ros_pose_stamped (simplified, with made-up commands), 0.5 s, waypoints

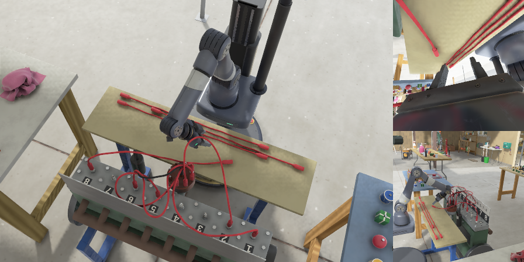R 401 33 113, -43 49 -76, -70 -71 -5, 55. Base. Camera 1100 217 1419, -47 -15 -87, -37 93 4
pose: {position: {x: 0.4011, y: 0.0330, z: 0.1134}, orientation: {x: -0.870, y: 0.349, z: 0.312, w: 0.157}}
gripper: {position: 0.0554}
base: {forward: 0.0000, left: 0.0000, turn_left: 0.000}

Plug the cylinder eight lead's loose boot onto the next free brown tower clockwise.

pose: {position: {x: 0.4147, y: 0.1314, z: 0.0687}, orientation: {x: -0.766, y: 0.480, z: 0.312, w: 0.291}}
base: {forward: -0.0001, left: 0.0001, turn_left: 0.000}
